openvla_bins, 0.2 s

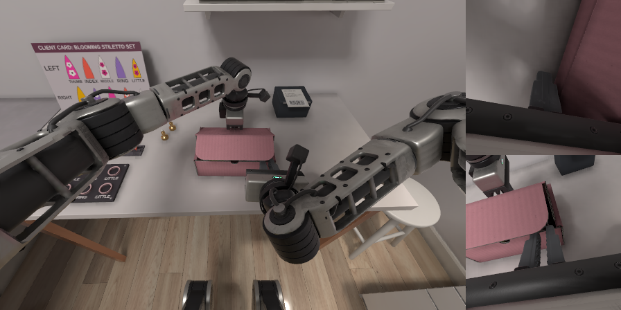R 82 22 435, 2 -39 92, 100 4 0, 10. L 7 -79 603, 1 53 85, -2 85 -53, 0. Base. Head 0 50. Camera 450, 0 -64 -77

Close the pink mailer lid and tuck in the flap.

105 134 108 84 127 127 14 128 128 128 128 128 128 0 128 128 128 128 128
